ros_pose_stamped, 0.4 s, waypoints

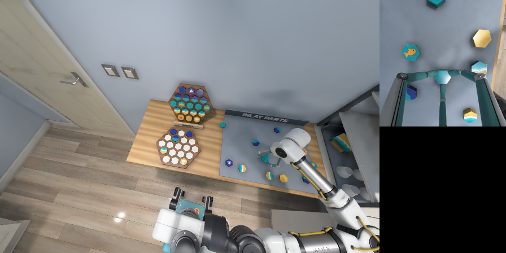R 479 -364 25, 0 -1 -100, -89 45 0, 35, tips 0 -25 199, 21 12 199, -20 12 200. Base. Camera 130 7 878, 46 13 -88, 26 -97 -1
pose: {position: {x: 0.4785, y: -0.3640, z: 0.0250}, orientation: {x: 0.524, y: -0.852, z: 0.003, w: 0.001}}
gripper: {position: 0.0353}
thumb: {thumb_x: 0.0000, thumb_y: -0.0246, thumb_z: 0.1991}
index: {index_x: 0.0214, index_y: 0.0118, index_z: 0.1993}
middle: {middle_x: -0.0201, middle_y: 0.0116, middle_z: 0.1996}
base: {forward: 0.0000, left: 0.0000, turn_left: 0.000}

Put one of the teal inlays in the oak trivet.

pose: {position: {x: 0.4761, y: -0.3408, z: 0.0613}, orientation: {x: 0.524, y: -0.852, z: 0.003, w: 0.001}}
gripper: {position: 0.0203}
thumb: {thumb_x: 0.0000, thumb_y: -0.0147, thumb_z: 0.1967}
index: {index_x: 0.0083, index_y: 0.0044, index_z: 0.1956}
middle: {middle_x: -0.0064, middle_y: 0.0040, middle_z: 0.1951}
base: {forward: 0.0000, left: -0.0001, turn_left: 0.000}
